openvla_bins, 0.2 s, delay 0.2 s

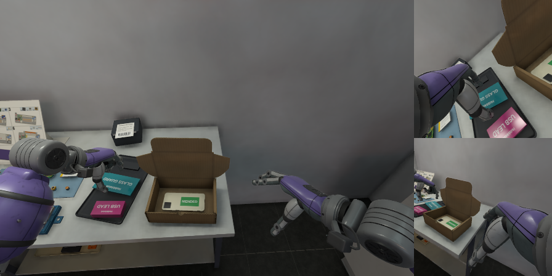R 141 160 466, -50 56 66, -19 -82 54, 96, tips 15 -12 123, 21 106 124, 4 106 125, -13 107 122. L -280 118 581, 3 76 65, -21 64 -74, 43, tips 15 -7 124, 15 -87 125, 6 -44 74, -10 -40 66. Base. Camera 549, 0 -76 -65

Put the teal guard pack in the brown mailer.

128 128 128 128 128 128 255 128 128 128 128 128 128 128 128 128 128 128 128 126 127 131 128 127 128 116 128 128 128 128 128 128 128 128 128 128 128 128 128 128 128
